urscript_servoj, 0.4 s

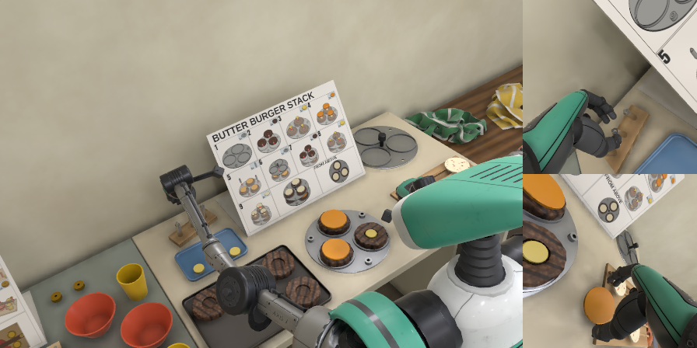R joints 103 59 -100 135 43 -98 78, 445 -217 43, 0 -36 -93, 99 -15 6, 80, tips 15 -1 124, 24 94 126, 7 94 126, -10 40 66, -21 39 60. L joints 83 22 -31 39 44 -70 -10, 753 300 81, 0 0 -100, -98 18 0, 26, tips 15 -26 124, 24 -67 125, 6 -68 125, -10 -40 66, -21 -39 60. Torso joints 206. Base. Camera -290 501 1038, 71 -29 -64, -46 -88 -11
servoj([1.7910, 1.0284, -1.7494, 2.3639, 0.7513, -1.7153, 1.3614]) # right
rq_move(43) # right
set_thumb([0.015, -0.001, 0.124]) # right
set_index([0.024, 0.094, 0.126]) # right
set_middle([0.007, 0.094, 0.126]) # right
set_ring([-0.010, 0.040, 0.066]) # right
set_little([-0.021, 0.039, 0.060]) # right
servoj([1.4567, 0.3895, -0.5470, 0.6792, 0.7744, -1.2142, -0.1805]) # left
rq_move(186) # left
set_thumb([0.015, -0.026, 0.124]) # left
set_index([0.024, -0.067, 0.125]) # left
set_middle([0.006, -0.068, 0.125]) # left
set_ring([-0.010, -0.040, 0.066]) # left
set_little([-0.021, -0.039, 0.060]) # left
set_torso([0.206])
set_base([0.000, 0.000, 0.0000])

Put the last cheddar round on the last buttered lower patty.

servoj([1.7664, 1.0377, -1.7718, 2.3656, 0.7034, -1.7048, 1.3713]) # right
set_thumb([0.015, -0.001, 0.125]) # right
set_little([-0.021, 0.039, 0.059]) # right
servoj([1.4570, 0.3892, -0.5471, 0.6782, 0.7744, -1.2139, -0.1808]) # left
rq_move(185) # left
set_thumb([0.015, -0.027, 0.124]) # left
set_ring([-0.010, -0.041, 0.066]) # left
set_little([-0.022, -0.038, 0.059]) # left
set_base([0.000, 0.000, -0.0001])
